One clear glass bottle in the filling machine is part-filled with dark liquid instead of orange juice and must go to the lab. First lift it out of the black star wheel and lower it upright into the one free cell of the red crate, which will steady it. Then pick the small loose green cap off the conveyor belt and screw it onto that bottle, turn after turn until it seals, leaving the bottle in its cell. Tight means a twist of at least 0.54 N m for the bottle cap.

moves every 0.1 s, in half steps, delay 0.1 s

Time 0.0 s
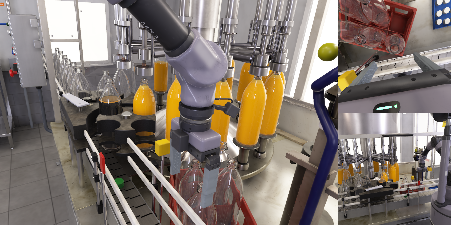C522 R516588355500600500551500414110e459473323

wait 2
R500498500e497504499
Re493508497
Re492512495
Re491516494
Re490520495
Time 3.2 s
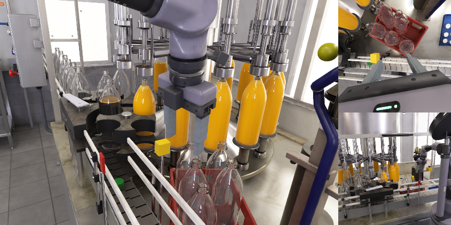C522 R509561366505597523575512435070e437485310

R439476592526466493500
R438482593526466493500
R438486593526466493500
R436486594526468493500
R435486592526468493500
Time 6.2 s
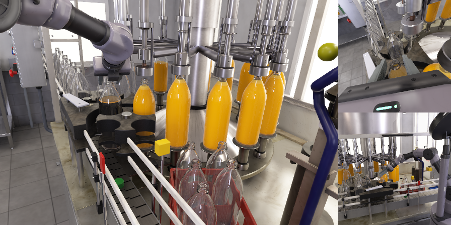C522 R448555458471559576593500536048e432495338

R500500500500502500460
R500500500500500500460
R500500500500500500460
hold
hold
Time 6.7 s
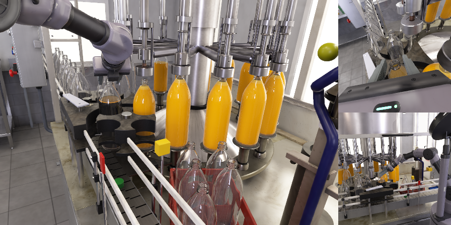C522 R448555458471559576594500535032e432495338

R500498500500500500468
hold
hold
R500496500
R500480500
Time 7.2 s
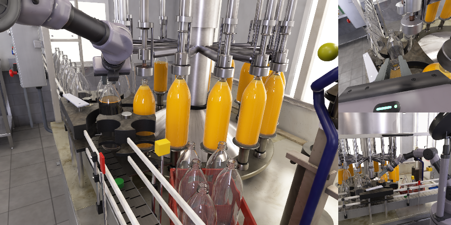C522 R448555458471559576594500535025e432495338

R500460500
R501436497
R500418493
R501406494
R501400497
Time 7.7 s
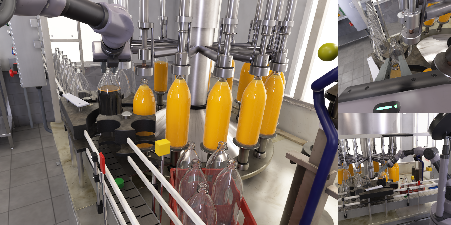C522 R448540458471560575594500535025e430493336

R499400498
R499404498
R499414498
R501426497
R505440492
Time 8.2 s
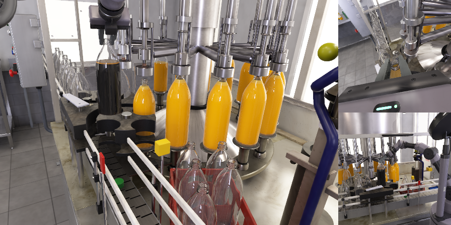C522 R448517458471560575594500535025e431494337

R512454485
R523470472
R533484458
R542492443
R548494433
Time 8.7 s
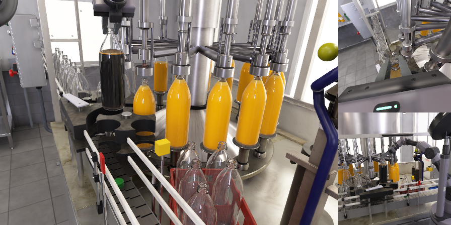C522 R455512449471559576594500535025e433492333

R555496426500502500500
R565498422
R573498424500504500500
R581500429502508499500
R587502436502512499500
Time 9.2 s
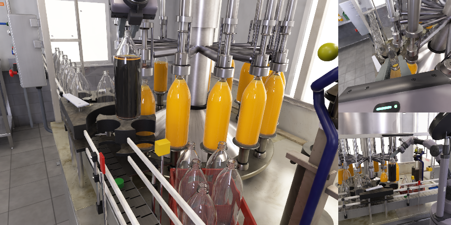C522 R474513430474559577595500532025e436488322

R591502441500514500500
R593504445500516500500
R595504448502516499500
R594502446502516499500
R594504444500516500500
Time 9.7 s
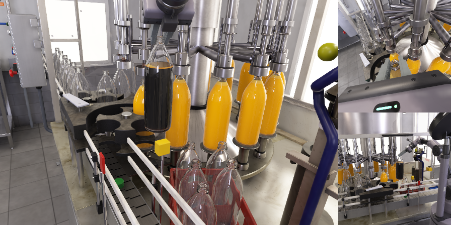C522 R499515415485559579598500519025e445491318

R592504440500516500500
R587502436501516502500
R582500430503516501500
R577500424502514499500
R571498418502514499500
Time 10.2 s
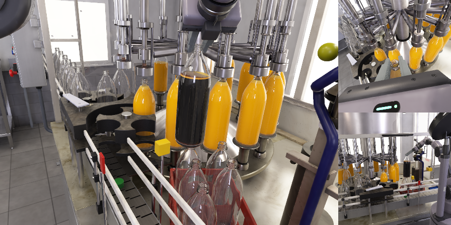C522 R523517398496559581600500505025e454495313

R565498415500514500500
R559496414500512500500
R558498415500510500500
R554498424502510499500
R548496433502510499500
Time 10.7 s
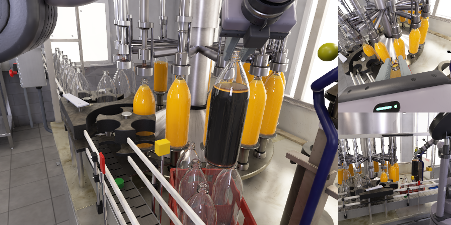C522 R541518376504559580600500494025e462498305

R540496442502508499500
R531496452501506502500
R526496463503506501500
R518494472502504499500
R507492484
